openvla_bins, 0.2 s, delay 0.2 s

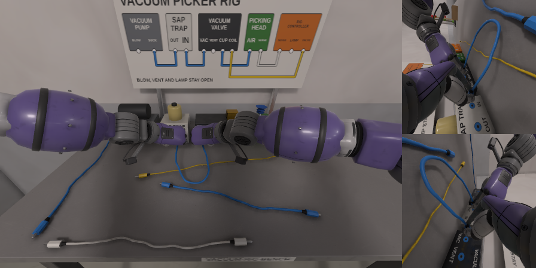R 4 29 555, -2 16 99, -100 -3 -1, 1, tips 13 35 123, 16 58 124, 6 45 63, -11 43 56. L -87 29 556, 1 15 99, -100 3 0, 2, tips 14 -35 124, 16 -59 124, 7 -45 62, -10 -43 56. Base. Head 0 31. Camera 377, 0 -86 -52

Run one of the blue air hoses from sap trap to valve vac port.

128 128 128 128 128 128 0 128 126 128 128 130 128 128 128 128 128 128 128 128 128 128 128 128 128 0 128 128 128 128 128 128 128 128 128 128 128 128 128 128 128 128 128
